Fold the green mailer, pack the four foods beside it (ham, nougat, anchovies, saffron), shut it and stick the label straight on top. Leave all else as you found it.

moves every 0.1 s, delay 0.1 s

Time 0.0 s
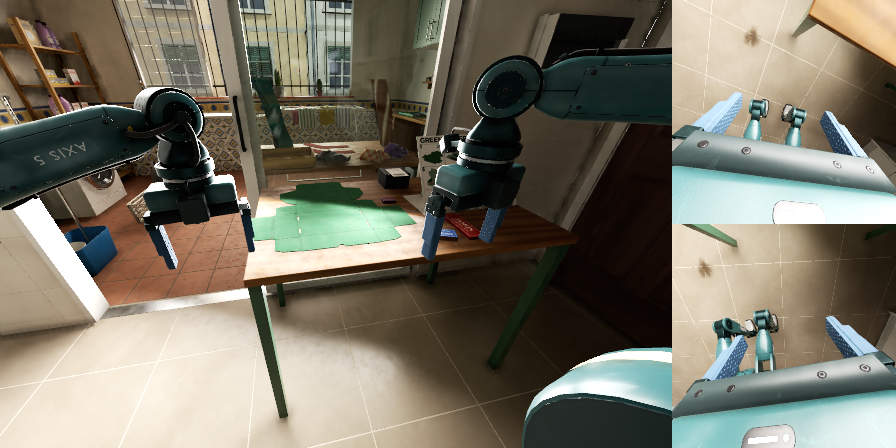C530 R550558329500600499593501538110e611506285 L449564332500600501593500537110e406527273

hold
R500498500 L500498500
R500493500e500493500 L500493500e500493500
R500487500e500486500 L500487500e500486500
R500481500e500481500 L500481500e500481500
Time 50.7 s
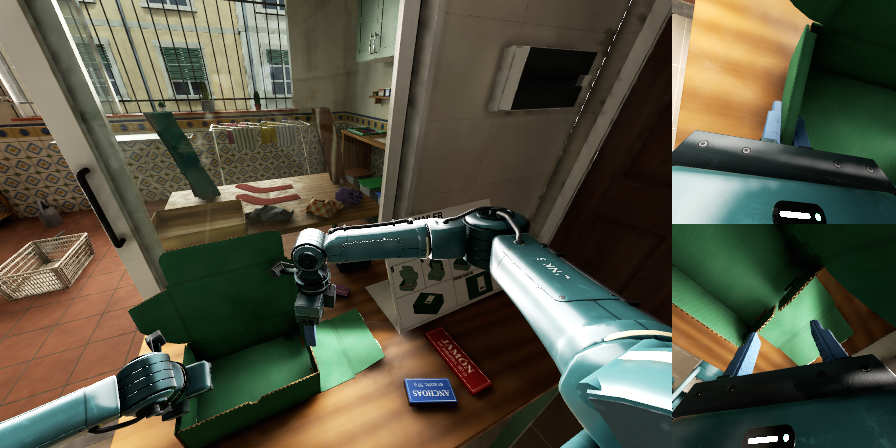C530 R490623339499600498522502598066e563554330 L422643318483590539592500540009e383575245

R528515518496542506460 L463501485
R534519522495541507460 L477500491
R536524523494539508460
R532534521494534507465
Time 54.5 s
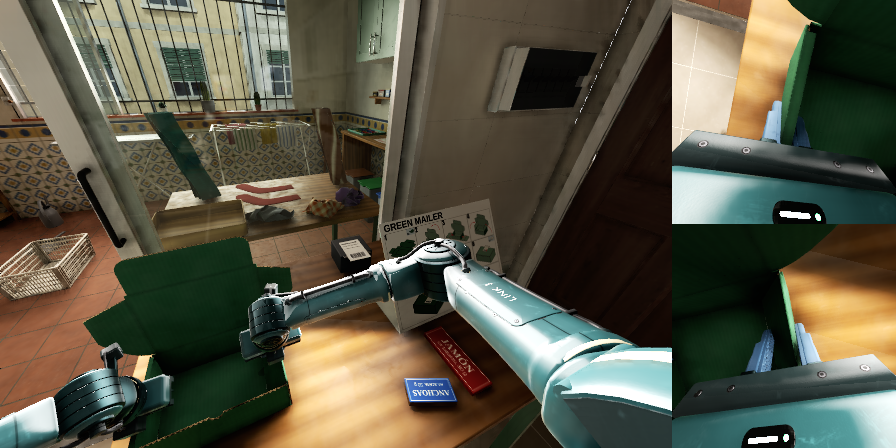C530 R464637335482591536591502541030e545568328 L409643312482591538592501540009e376571234

R506516498500500500490e504504499
R506515498499500500490
R505513499499500499490
R503513499
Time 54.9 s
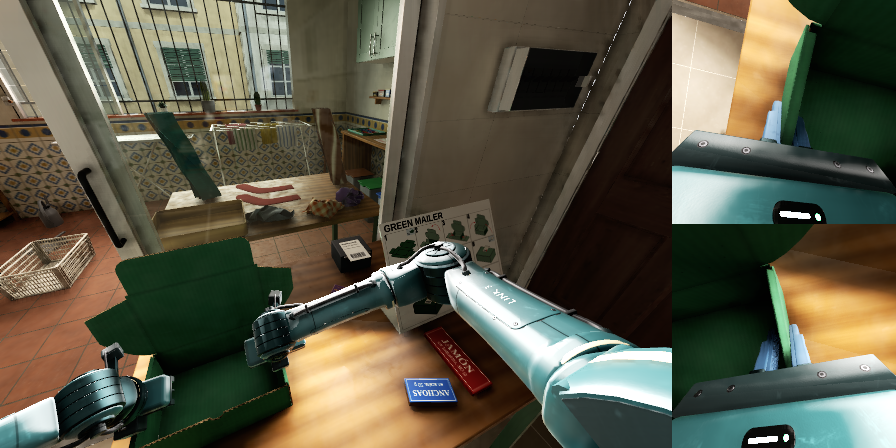C530 R466640336481589541592501540014e547569328 L409643312482591539592501540009e377571234

R502515498
R502520498
R502523498498499498497
R501522498
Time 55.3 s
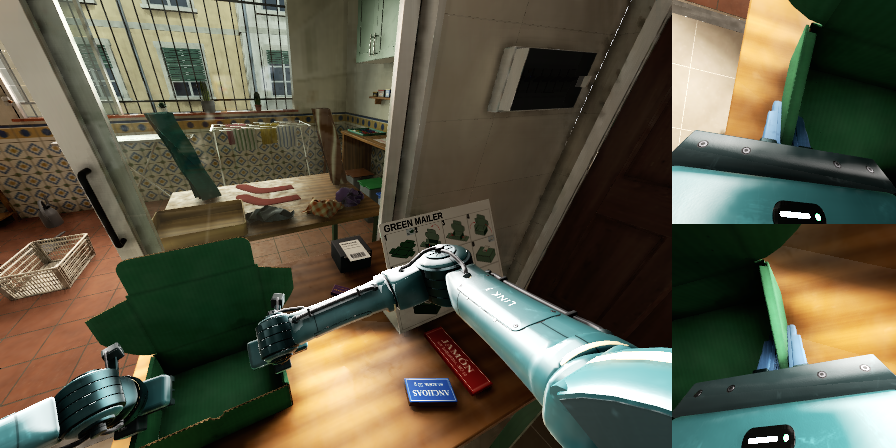C530 R467643336481589541592501540010e547571328 L409643312482590539592501540009e377571234

R501526498
R501527498
R501527498
R499501502500500500500 L499502502500500500500
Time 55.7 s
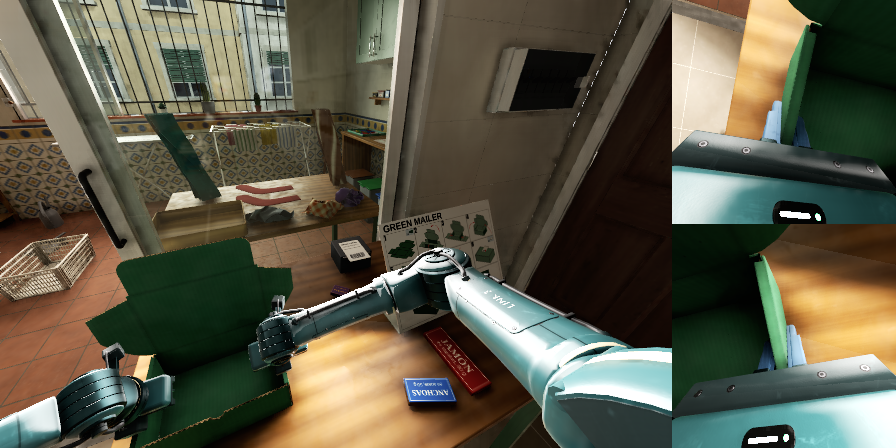C530 R467644337482590540592501540010e547572328 L409643313482590539592501540009e376571235

R499501502500500500503
R498500503502500501500
hold
R501502500501500500497
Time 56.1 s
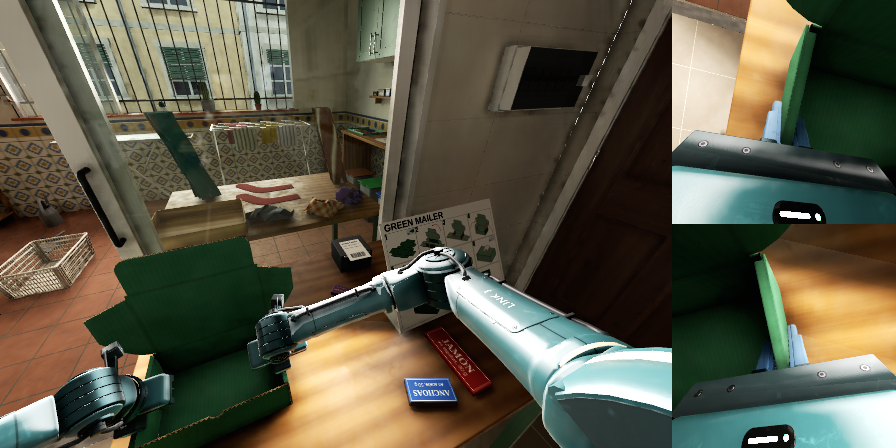C530 R467644336482590539592501540013e547572327 L409642313482591539592501540009e377571234

R501502500501500500494
hold
R500501500
hold
R500501500501500500497
hold
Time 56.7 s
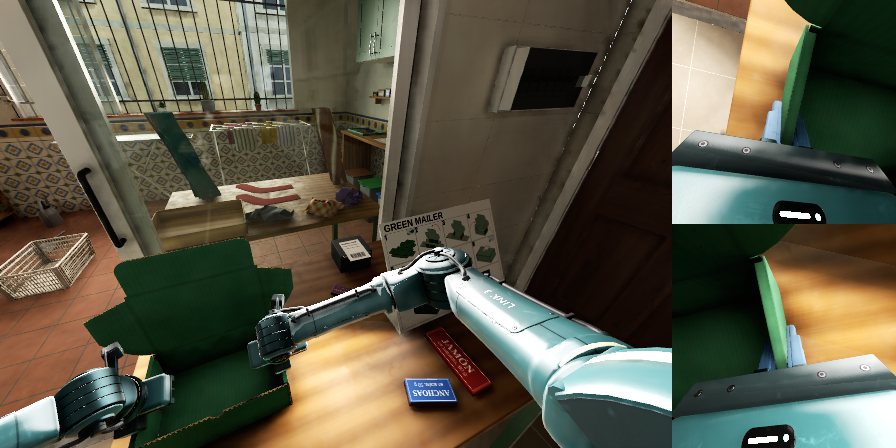C530 R467644336482590539592501540009e547572327 L409643312482591539592501540009e377571234

hold
R500508500
R501515500
R501520500
R501523500
hold
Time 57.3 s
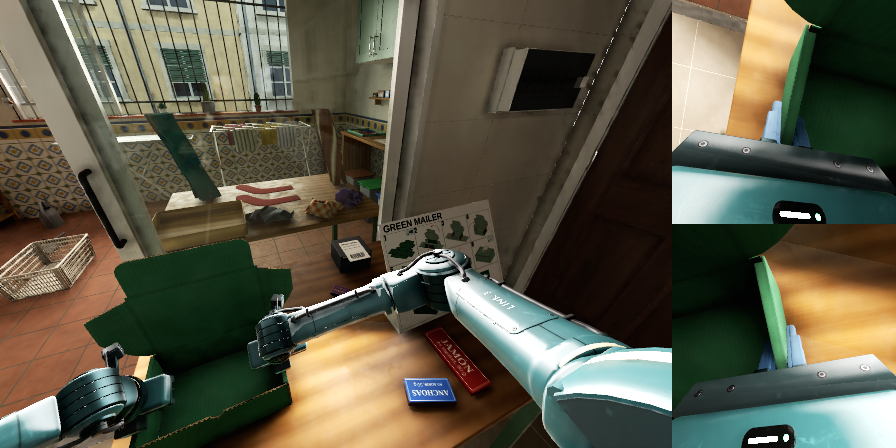C530 R466644337482590540592501540009e547572328 L409643313482591539592501540009e376571235

R502524500500500500510
hold
R502523500500500499511
R504521502504500495500
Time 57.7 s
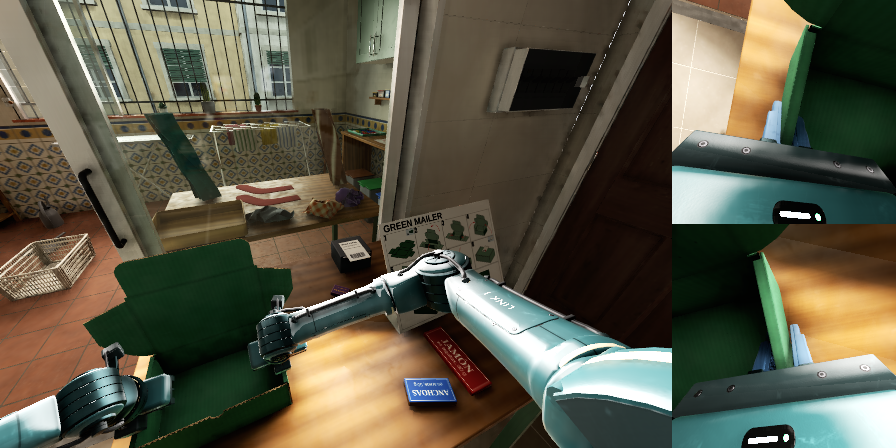C530 R466645337482591538592502540021e547573327 L409643313482591539592501540009e376571235

R499501502500500500500 L499502501
hold
hold
hold
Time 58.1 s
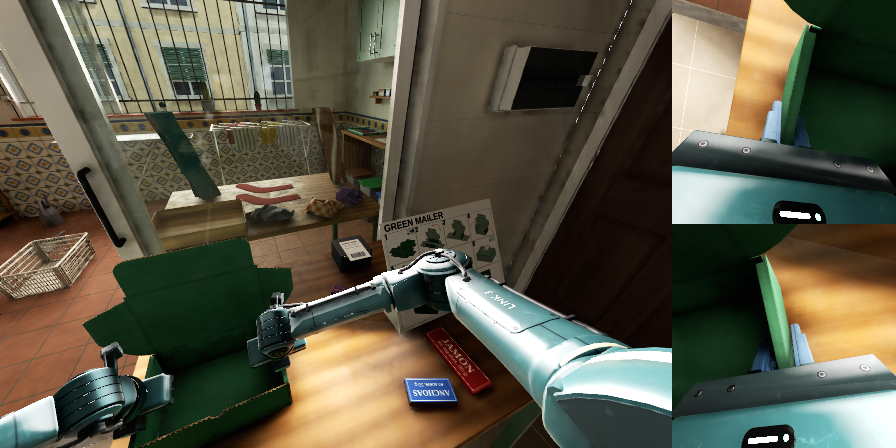C530 R466644336482592536592502540021e547572327 L409642312482591539592501540009e377571233

hold
R502494500504500500507 L499502501500500500516
R502482500506500500515 L499498501500500500527
R501465501e503481506 L499478501
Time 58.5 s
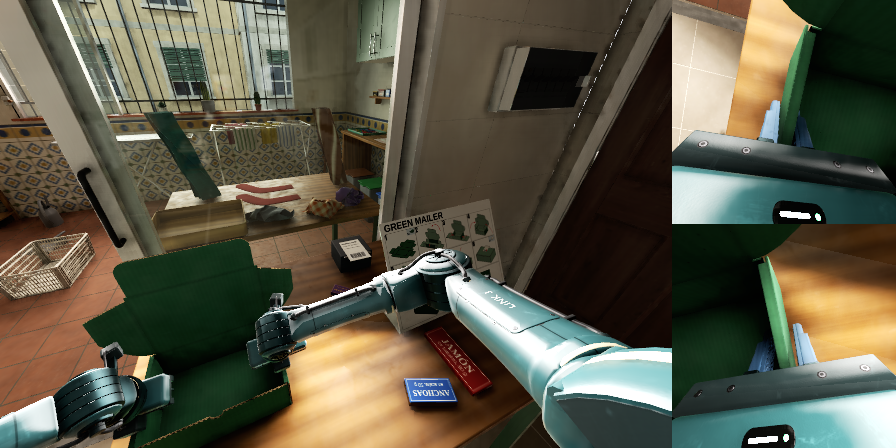C530 R466642336482590539592501540030e547572327 L409643312483591539592501540018e377571233

R502451501e505473508 L499454501500499500500
R511445500499500499500e513470508 L497442499499496500500
R524450500496500498500e524472506 L494446495498492498500
R545479503493500496500e542484501 L485462487497479494500
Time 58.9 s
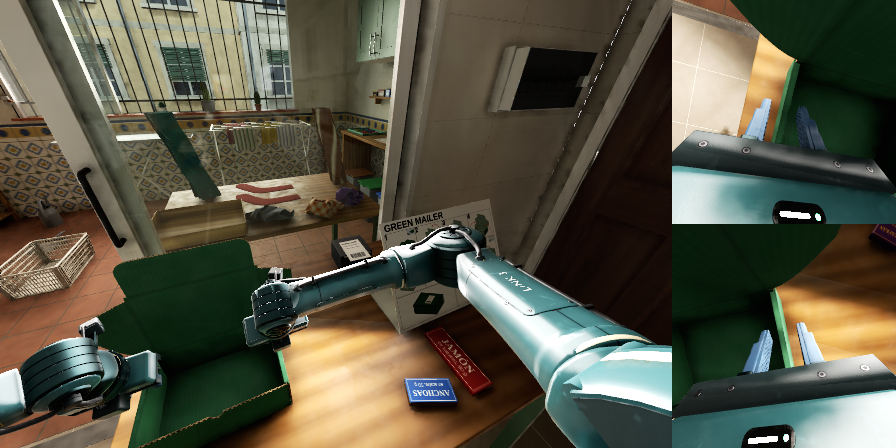C530 R470622336482590540591500540036e551562330 L408624312482591537590500543036e374564232

R563509504491500495500e556497494 L476478478496467490500
R570521503491500494500e561499489 L473489474496461489500
R568516503491501494540 L473492474495459489500
R567512503490501494540 L473494474495459489500
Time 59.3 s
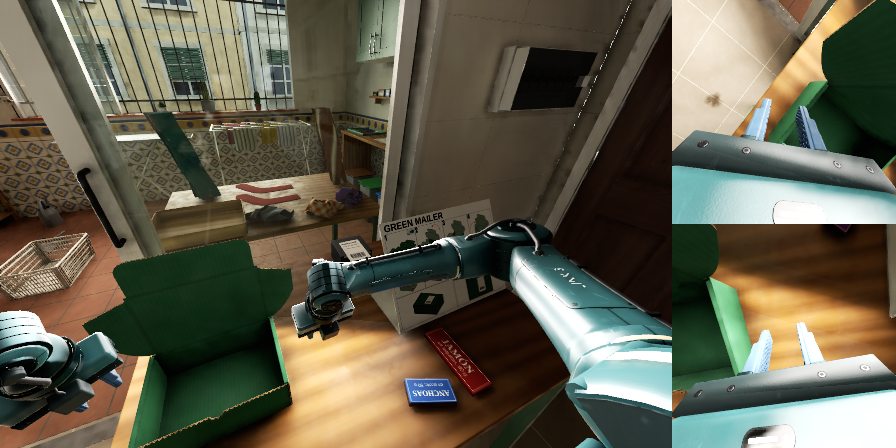C530 R495624338489595530591498541036e572558328 L399614302481595524559492580036e372559226

R567512502489501494540 L473494474495460488500
R567512502489501494534 L474494474495460488500
R567511502490501495500 L474494475495460489500
R567511502490501495500 L475494475495460489500
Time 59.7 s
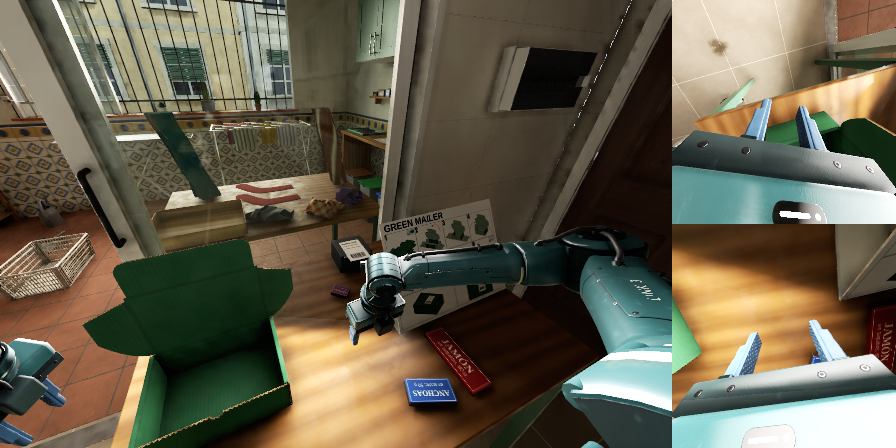C530 R524628339497599515592497540072e595556319 L388612291489599507502493600036e370557217

R567510502490502495500 L477494477495462490500
R566509501490502496500 L486496486497476493500
R566508500491501497500 L495499495
R566506497494501499500
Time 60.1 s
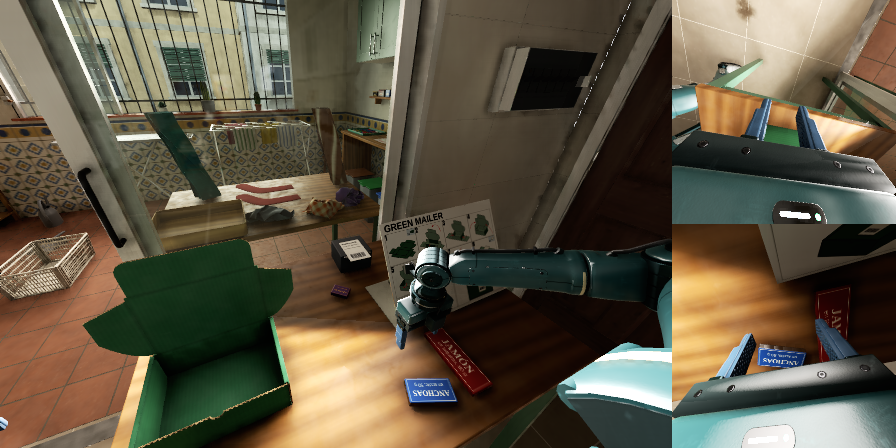C530 R552632340503600501592497538084e611554305 L380609284501600500459501591036e370555210

R561503494496501501500
R539501495
R513500498499500500500
hold
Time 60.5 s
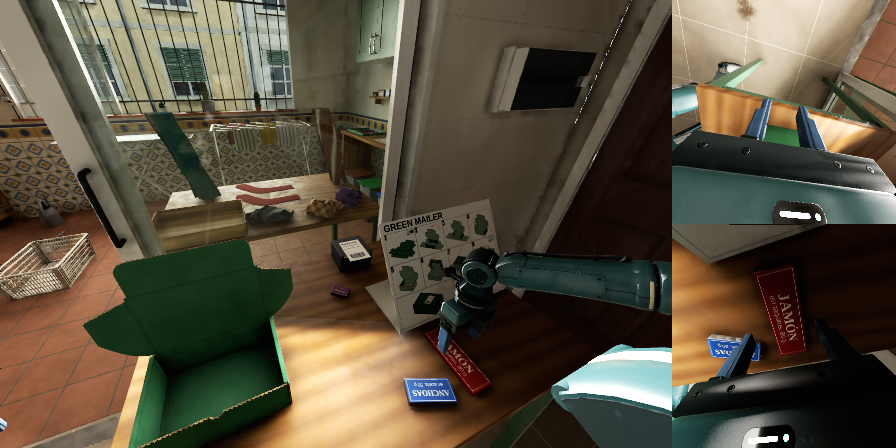C530 R573633339502600496593500538084e621550292 L380609284501600500459500591036e369555210

hold
R500500500
hold
R500511502
R501529505
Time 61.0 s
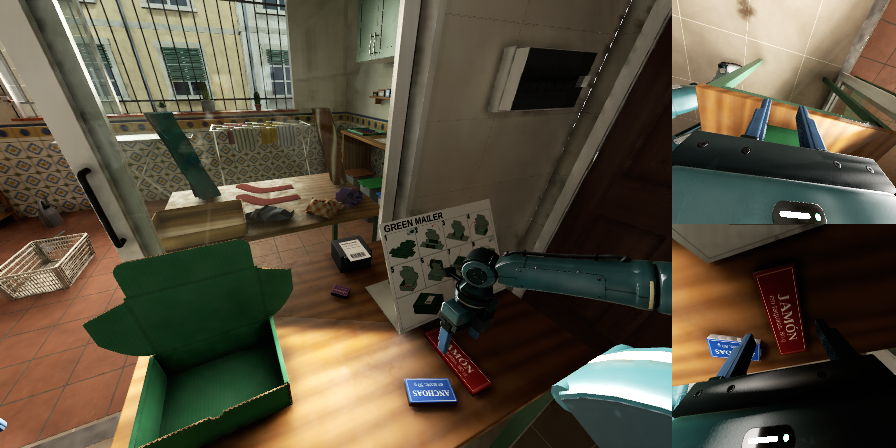C530 R573633338502600495593500538084e621550292 L380610284501600500459501591036e370555210

R501538505
R501533502e491506514
R500520500
hold
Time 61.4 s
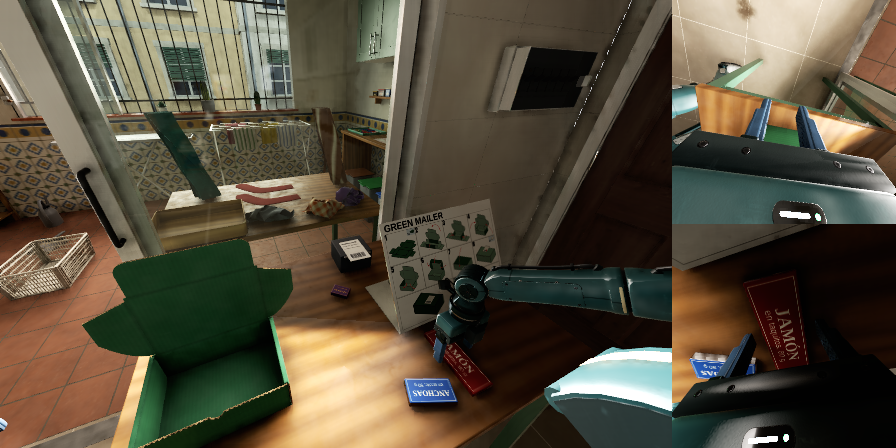C530 R573646340502600495593500538084e617553297 L380610283501600500459501591036e370555209

R500502500
R500502500500501500470
hold
hold
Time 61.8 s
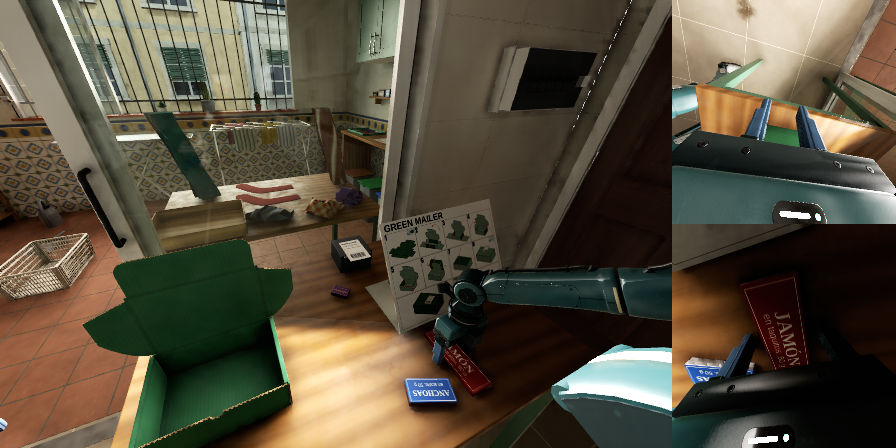C530 R573648340501600495593501537082e617553298 L380610284501600500459500591036e370555210

R503502501
hold
hold
R502491500
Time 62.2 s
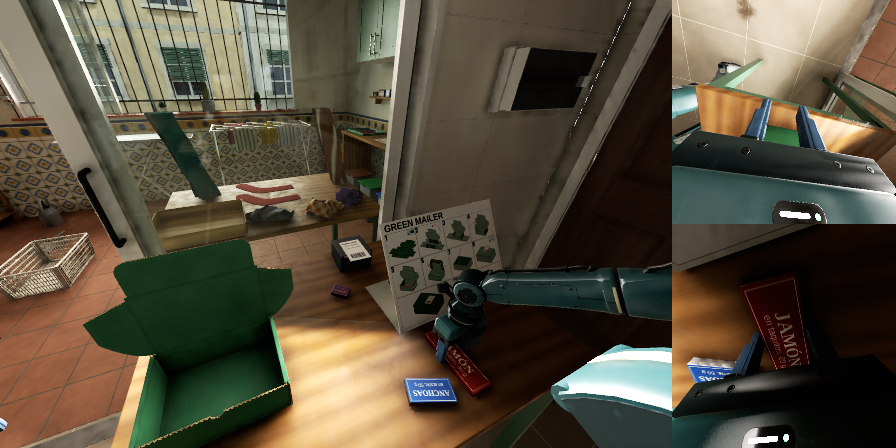C530 R572648340501600495593501537058e617553298 L380610284501600500459500591036e370555210

R502473500
R500468500
R500481499
hold
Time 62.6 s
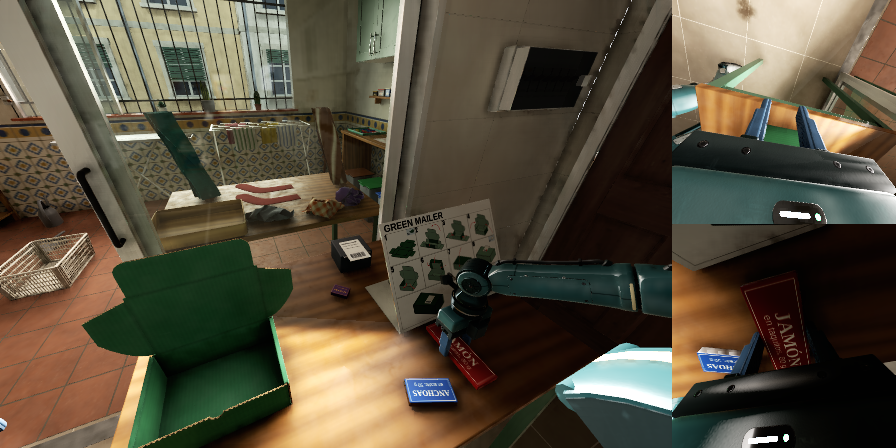C530 R573639340502600496593500537057e619551294 L380610284501600500459500591036e370555210

hold
hold
R477486490499489501500
R454473482498479502500
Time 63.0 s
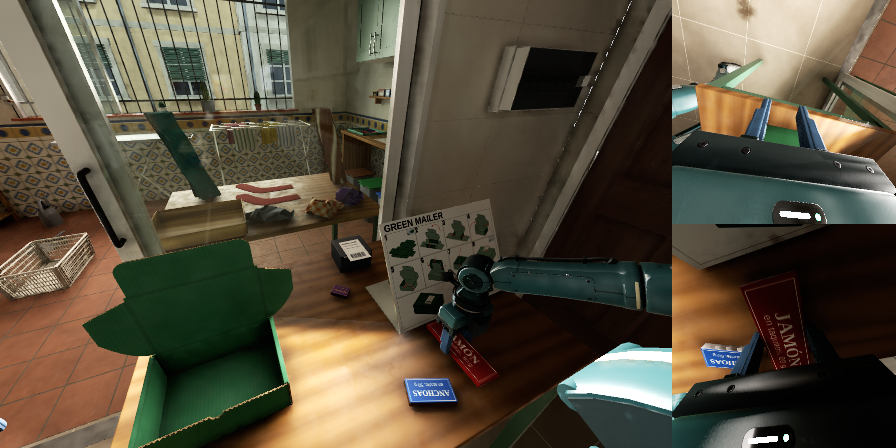C530 R573638340502600495593500537057e619551294 L380610284501600500459500591036e370555210

R441471481498474502500
R438476484497473502500
R436482489496473501500
R435485493497475501500e459501543
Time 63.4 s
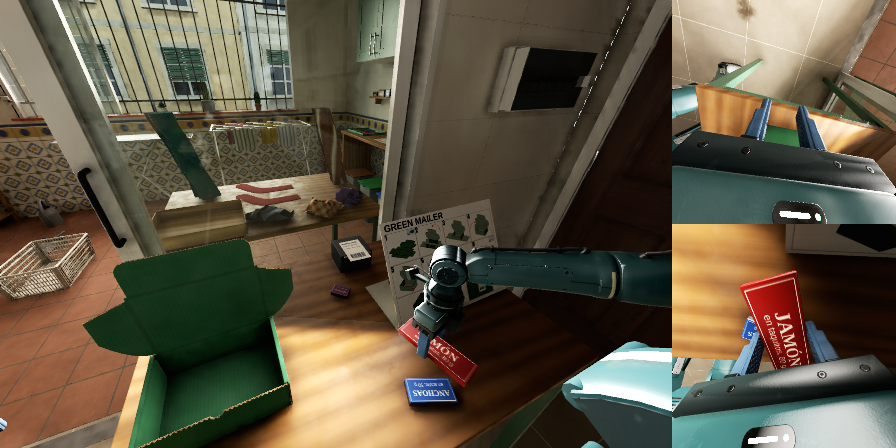C530 R551628332501600493574504567057e614552302 L380610284501600500459500591036e370555210

R434486494498476501500
R435486494498476500500
R434488493499477499500
R435489492500478499500
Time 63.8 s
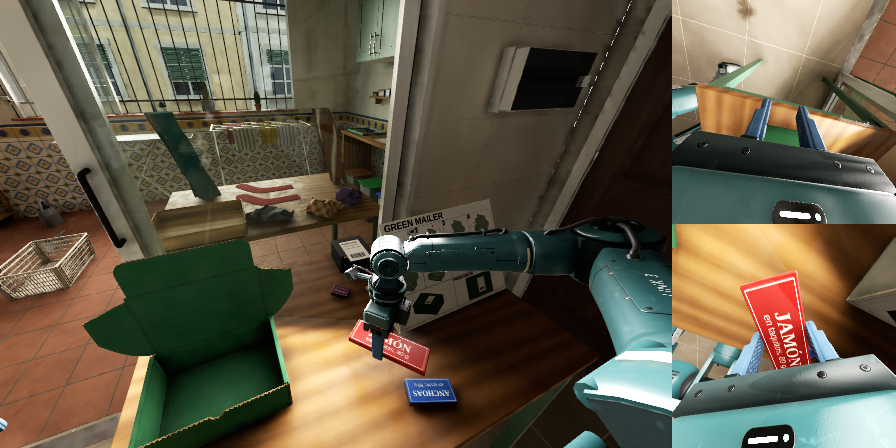C530 R523621329504599490545507589057e593553320 L380610284501600500459500591036e370555210

R435489491501478499500e436498523
R435489491502479499500e433495517
R435490490504480498500e431493511
R435492488504481498500e430495504 Le500498500
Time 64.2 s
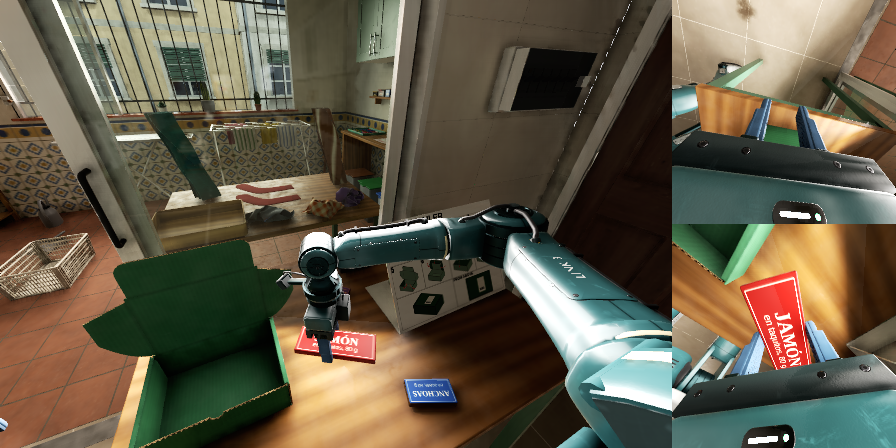C530 R495617325509599493515506599057e565552330 L380610284501600500459500591036e370555210

R435492487505482498500e429496496
R435494486505482498500e430495489
R432500484506482499500e431497482
R432507486505482500500 Le500500500
